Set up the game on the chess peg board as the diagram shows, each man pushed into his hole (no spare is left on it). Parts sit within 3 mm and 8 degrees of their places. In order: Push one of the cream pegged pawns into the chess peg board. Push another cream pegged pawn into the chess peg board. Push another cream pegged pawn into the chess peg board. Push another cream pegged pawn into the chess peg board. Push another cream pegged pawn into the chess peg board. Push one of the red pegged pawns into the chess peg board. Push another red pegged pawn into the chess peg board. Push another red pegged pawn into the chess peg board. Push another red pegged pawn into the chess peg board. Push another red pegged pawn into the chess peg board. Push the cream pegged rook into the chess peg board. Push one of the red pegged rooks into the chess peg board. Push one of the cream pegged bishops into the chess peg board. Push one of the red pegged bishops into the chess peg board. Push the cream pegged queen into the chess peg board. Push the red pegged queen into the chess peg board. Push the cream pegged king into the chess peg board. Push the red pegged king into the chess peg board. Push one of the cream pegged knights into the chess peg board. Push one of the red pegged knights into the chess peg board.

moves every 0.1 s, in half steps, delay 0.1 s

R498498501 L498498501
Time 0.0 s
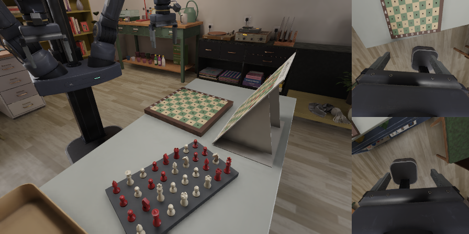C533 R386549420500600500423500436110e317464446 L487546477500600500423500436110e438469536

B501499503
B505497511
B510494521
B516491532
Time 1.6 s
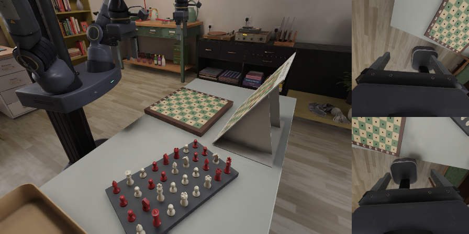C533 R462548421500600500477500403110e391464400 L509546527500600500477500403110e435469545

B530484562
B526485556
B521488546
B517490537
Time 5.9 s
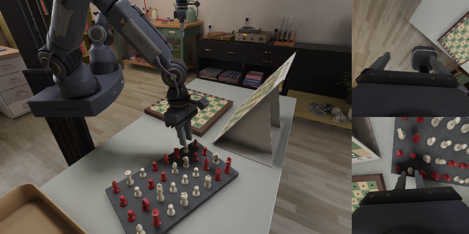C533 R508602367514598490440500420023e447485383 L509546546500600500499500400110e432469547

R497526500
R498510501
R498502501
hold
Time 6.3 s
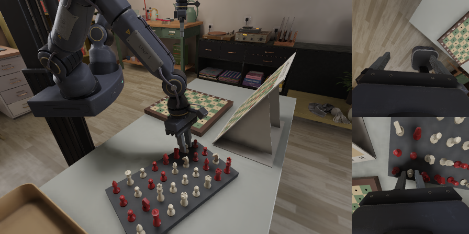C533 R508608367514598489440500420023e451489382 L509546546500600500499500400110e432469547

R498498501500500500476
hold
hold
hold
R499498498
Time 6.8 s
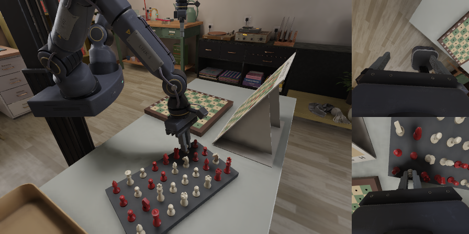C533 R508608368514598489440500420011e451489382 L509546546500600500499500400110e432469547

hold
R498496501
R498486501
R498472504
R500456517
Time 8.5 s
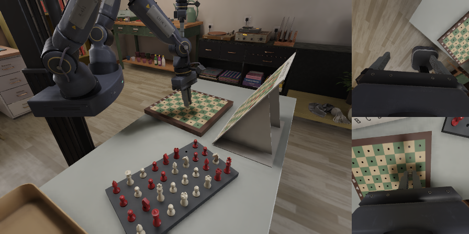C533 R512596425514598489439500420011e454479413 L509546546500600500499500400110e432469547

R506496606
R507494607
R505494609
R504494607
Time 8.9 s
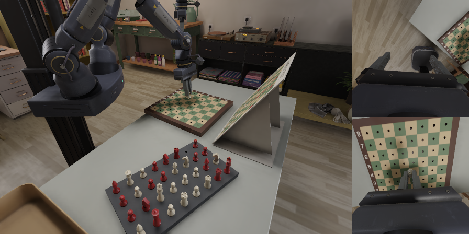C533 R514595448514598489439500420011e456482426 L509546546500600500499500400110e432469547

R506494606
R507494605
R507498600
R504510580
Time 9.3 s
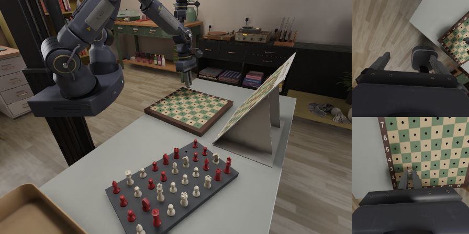C533 R516594474514598489439500420011e458488443 L509546546500600500499500400110e432469547

R502524555
R500528524
R499522506
R499512498
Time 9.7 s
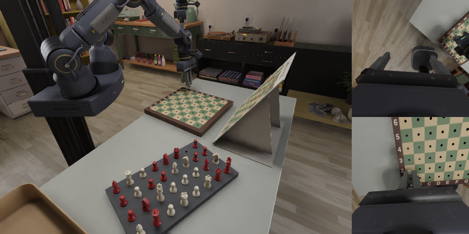C533 R516599481514598489439500420011e459493449 L509546546500600500499500400110e432469547

R499506498
hold
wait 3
R498498497
R497498495
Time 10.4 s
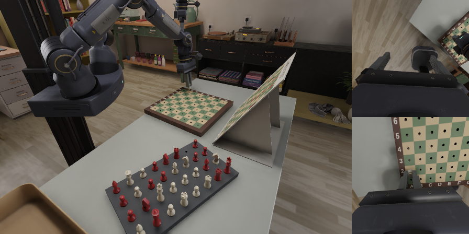C533 R517600481514598489440500420011e460494449 L509546546500600500499500400110e432469547

hold
hold
hold
R499508498
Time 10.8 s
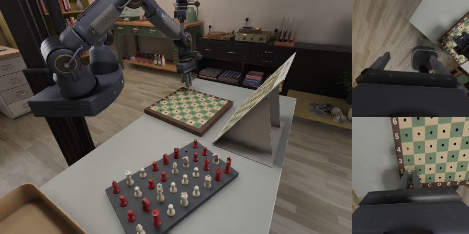C533 R516600481514598489440500420011e459494449 L509546546500600500499500400110e432469547

R499516498e510514498
R499518498
R499518498
R499516498
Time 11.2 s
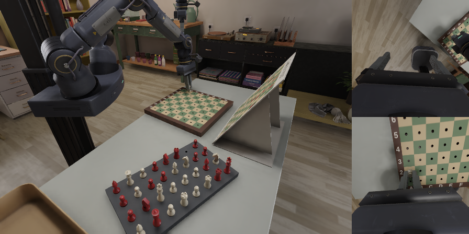C533 R517604481514598489440500420011e461496449 L509546546500600500499500400110e432469547

R498518497
R498522494
R498524494
R498522494
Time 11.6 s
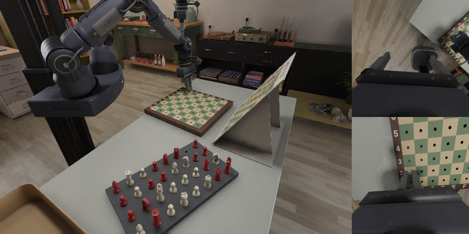C533 R517606481514598490440500420011e462497450 L508546546500600500499500400110e432469547

hold
R498524494
hold
R498522494
R499514496
R498504497500500500513
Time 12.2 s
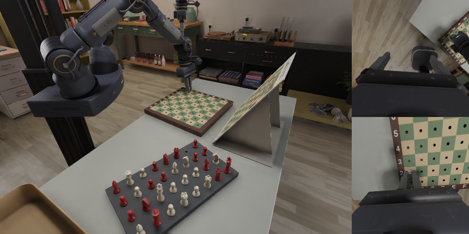C533 R517606481514598490440500420011e462497450 L508546546500600500499500400110e433469547

hold
R499502498
hold
hold
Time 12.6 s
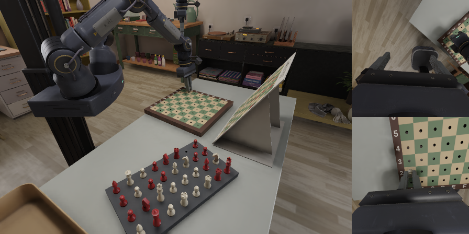C533 R517606481514598490440500420016e461497450 L509546546500600500499500400110e432469547

hold
R498496497
R498484497
R498470497
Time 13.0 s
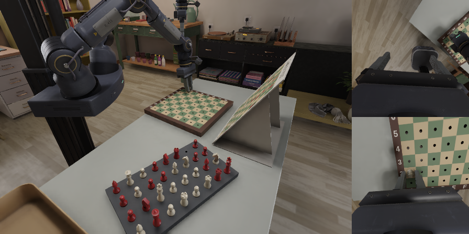C533 R517606481514598490440500420024e462497450 L509546546500600500499500400110e432469547

R495450489
R489440471
R481452438
R470476409
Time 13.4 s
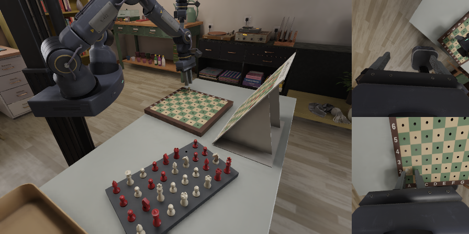C533 R515595477515598490440501420024e458491446 L509546546500600500499500400110e432469547

R466490392
R468494391
R466496392
R467496389
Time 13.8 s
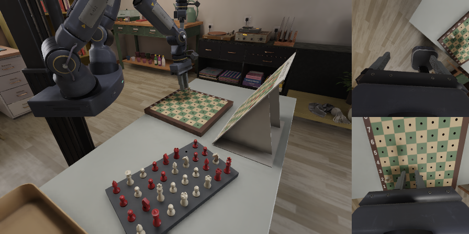C533 R508593452514598490440501420024e452479430 L509546546500600500499500400110e432469547

R467496389e481476431
R466496392e479480432
R465496390e476482434
R467494394
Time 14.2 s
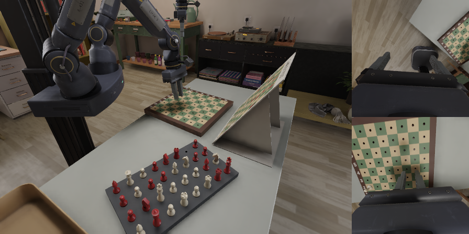C533 R502592431514598490440501420024e448475418 L509546546500600500499500400110e432469547

R466494392
R467496389
R466496392
R467496394
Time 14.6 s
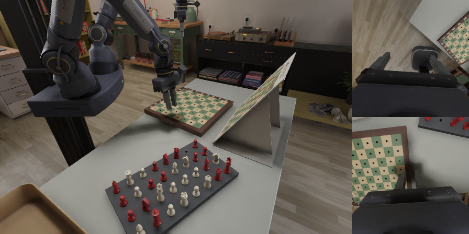C533 R495592408514598490440501420024e441471405 L509546546500600500499500400110e432469547

R466496392
R466496392
R467494394
R467494394
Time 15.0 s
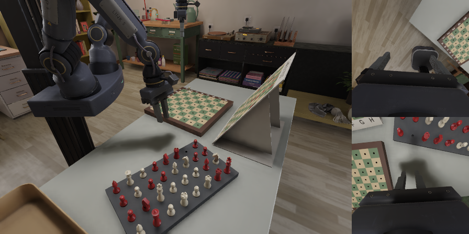C533 R487591384514598490440501420024e433470392 L509546546500600500499500400110e432469547

R467494394
R465496390
R467496394
R468496395
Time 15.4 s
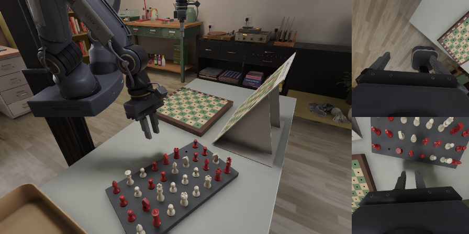C533 R480590361514598490440501420024e426471383 L509546546500600500499500400110e432469547

R472500407
R475508425
R484516453498500501500
R493518480
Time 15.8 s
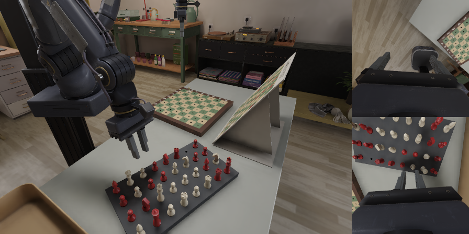C533 R475591343514598490439501420024e422474376 L509546545500600500499500400110e432469547

R498514497
R497506500
hold
hold
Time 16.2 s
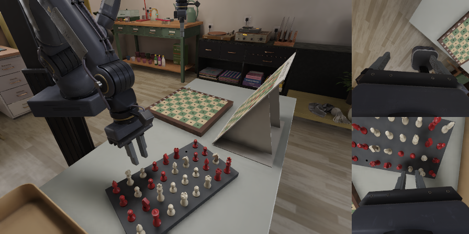C533 R475594341514599490440500420024e424476374 L509546546500600500499500400110e432469547

hold
hold
hold
R500498503
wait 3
R500518503
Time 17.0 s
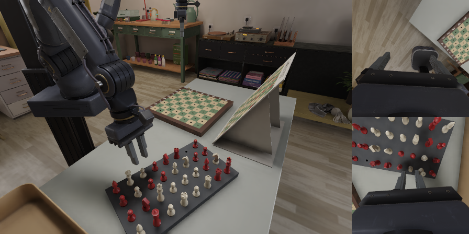C533 R475594342514599489439500420024e424475374 L509546546500600500499500400110e432469547

R500538503
R498552504
R498556501
R498544501
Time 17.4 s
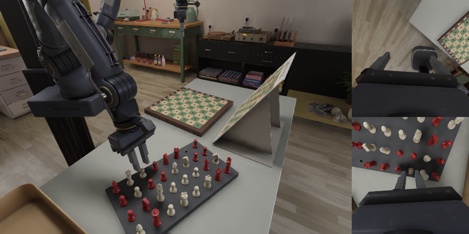C533 R475603342513599490440500420024e428479372 L509546546500600500499500400110e432469547

R498526501
R498508501
R498502501
hold
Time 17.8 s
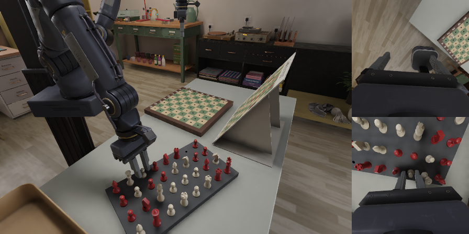C533 R475608342514599489439500420024e432483370 L509546546500600500499500400110e432469547

R498498501500500500476
hold
hold
hold
hold
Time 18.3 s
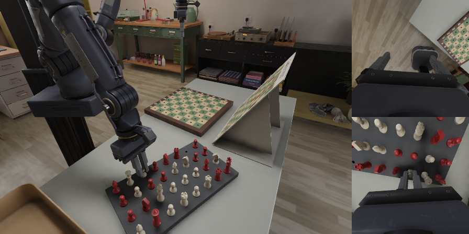C533 R475608342513599489439500420011e432483370 L509546546500600500499500400110e432469547

hold
R498490501
R498478501
R500460507
R504444517
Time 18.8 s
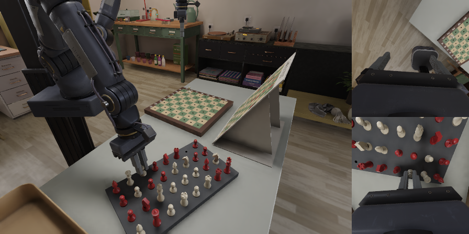C533 R475605342514599489439500420011e431482370 L509546545500600500499500400110e432469547

R511440541
R520456574
R528474595e507478541
R532490605
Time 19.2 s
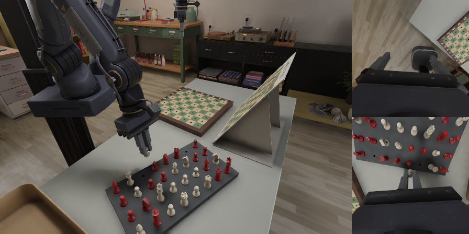C533 R479594356514598489439500420011e428473380 L509546546500600500499500400110e432469547

R532498605
R532500605
R531500603
R530500606
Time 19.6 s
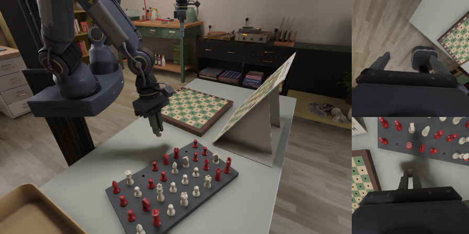C533 R486594376513599489439500420011e433472387 L509546546500600500499500400110e432469547

R531500603
R532500605502500499500
R532500605
R531500603
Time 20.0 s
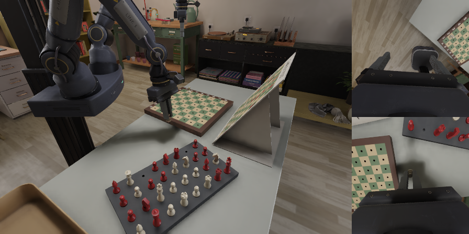C533 R493594399514599489439500420011e440472400 L509546546500600500499500400110e432469547

R531498603
R531498603
R532500602
R531500603
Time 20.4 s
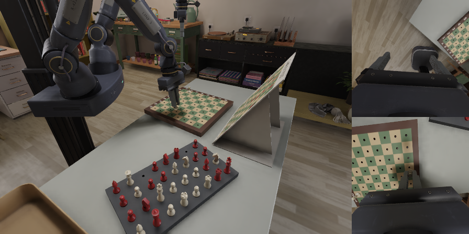C533 R501595424514599489439500421011e448474417 L509546546500600500499500400110e432469547

R532500605
R532500605e526524558
R532500605e525528556
R532500605e521532558
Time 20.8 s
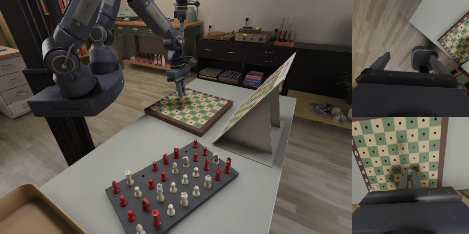C533 R507595444514599490439500420011e451477426 L509546546500600500499500400110e432469547

R527506591e521534554
R520518567e522534546
R510526539e519528531
R503524515e513520515
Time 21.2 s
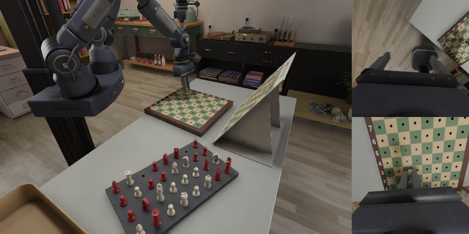C533 R513598461514599489439500421011e456484438 L509546546500600500499500400110e432469547

R501514502e508512504
Re506506501
hold
hold
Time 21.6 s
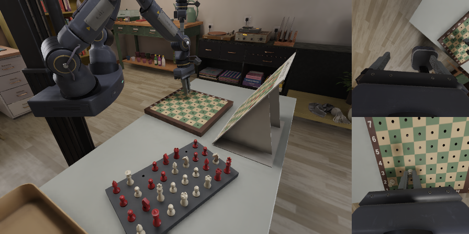C533 R513600463514599490439500420011e457487440 L509546546500600500499500400110e432469547

hold
R496498498
R496500498
R496506498
R496514498
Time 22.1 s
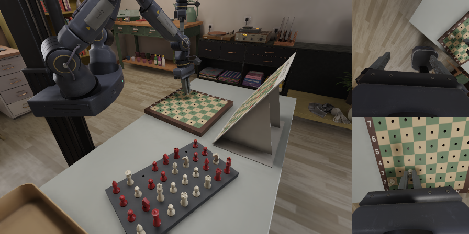C533 R513601463514598490439500420011e457487440 L509546546500600500499500400110e432469547

R498516497
R498516497
R499516498
R496518498
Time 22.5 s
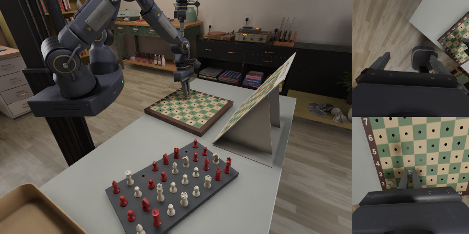C533 R513604463514598490439501420011e459488441 L509546546500600500499500400110e432469547

R497522495
R497526495
R497522495
hold
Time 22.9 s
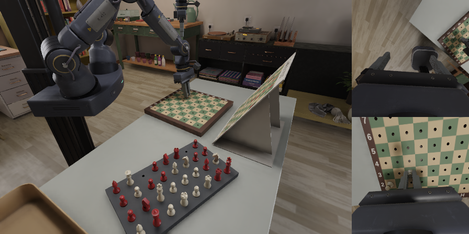C533 R513606463515598490440501420011e460490442 L508546546500600500499500400110e432469547

hold
hold
R497512495
R496504498498500501513
R496502498
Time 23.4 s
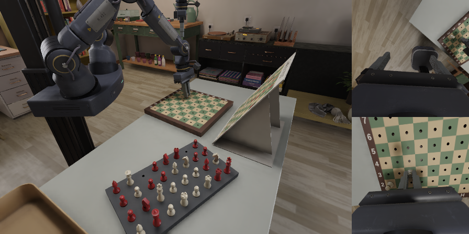C533 R513606463515598490439501420011e459490442 L509546546500600500499500400110e433469547

hold
hold
R499496498
R499484498
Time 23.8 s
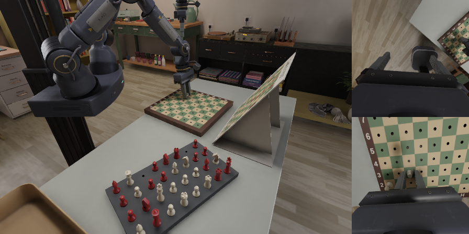C533 R513606463514598489439500420024e459490442 L509546546500600500499500400110e432469547

R498470497
R496452488
R497442471
R495452437
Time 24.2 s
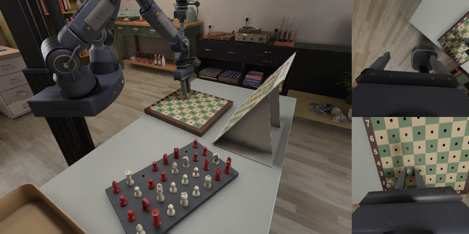C533 R513600462514598489440500420024e457486440 L509546546500600500499500400110e432469547

R495470409
R493484393
R493492393
R492494391
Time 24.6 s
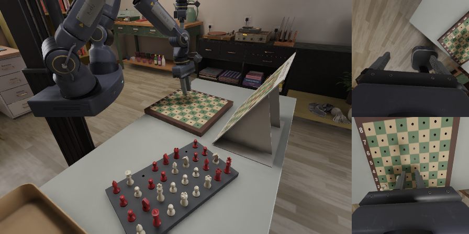C533 R512593445514598489439500420024e453479429 L509546546500600500499500400110e432469547

R493496393
R493496393e492496430
R492496394
R494494390
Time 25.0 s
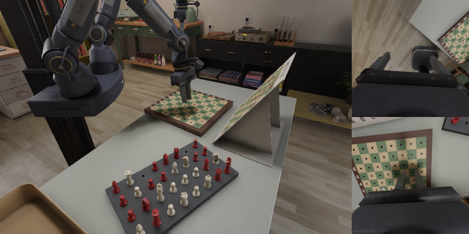C533 R511592419514598489440500420024e450476410 L509546546500600500499500400110e432469547

R493496395
R493496393
R492496391
R493494393
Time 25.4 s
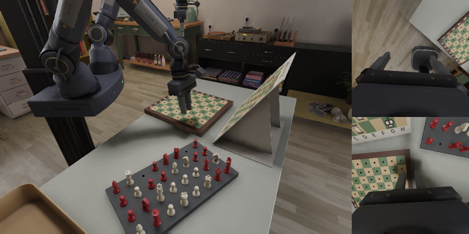C533 R509591398514598489440500420024e447476401 L509546546500600500499500400110e432469547

R493494393
R494494394
R493496395
R492496394
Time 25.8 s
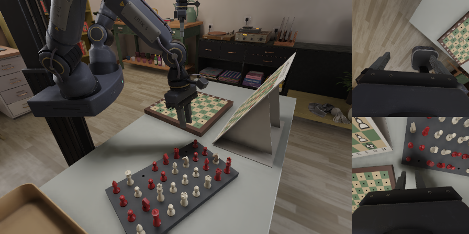C533 R508590375514598490440500420024e444478389 L509546546500600500499500400110e432469547

R492496391
R494494394
R493496395
R494502407
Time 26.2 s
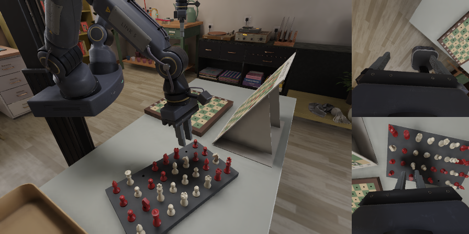C533 R507590352514598489440500420024e442482379 L509546546500600500499500400110e432469547

R496508427
R496516456
R497518482
R499512496
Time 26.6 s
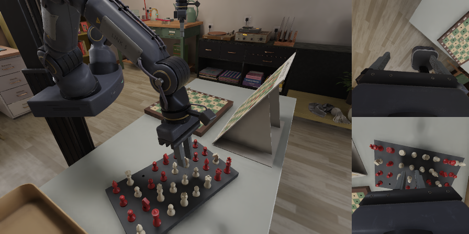C533 R506592336514598490440500420024e442488372 L509546545500600500499500400110e432469547

R499504498
R498500501
hold
hold
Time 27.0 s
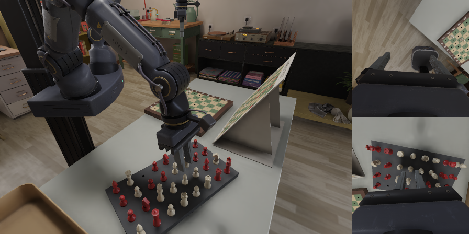C533 R506594336514598489440500420024e442489372 L509546545500600500499500400110e432469547

hold
R497516500
R497536500
R497554500
R498558501
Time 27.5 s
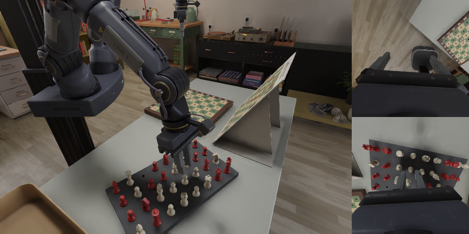C533 R506599335514598489440500420024e445493370 L509546546500600500499500400110e432469547

R498544501
R498524501
R498510501
hold
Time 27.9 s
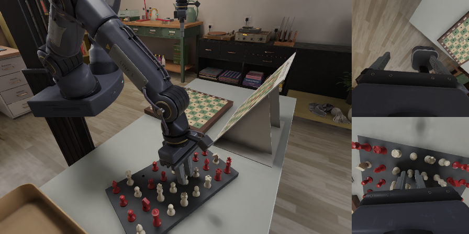C533 R506607335514598489439500420024e447496369 L509546545500600500499500400110e432469547

R498498501
R498498501500500500476
hold
R498498501
hold
